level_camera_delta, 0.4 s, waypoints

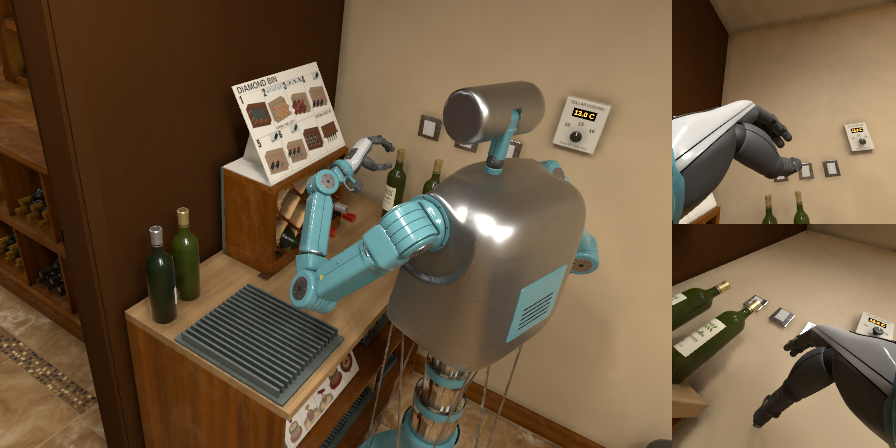R 584 932 1532, 6 35 93, -3 -93 36, 96, tips 15 -11 123, 21 105 125, 4 105 125. L 199 575 1310, 86 29 42, -1 83 -56, 29, tips 15 -25 125, 21 -69 126, 4 -69 125. Base. Camera 1053, 5 52 85, 100 -10 0

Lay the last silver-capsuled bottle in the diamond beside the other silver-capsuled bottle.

R500500500t500500501i500500500m500500500 L395589516494461531501t500500500i500500500m500500500 B500500500
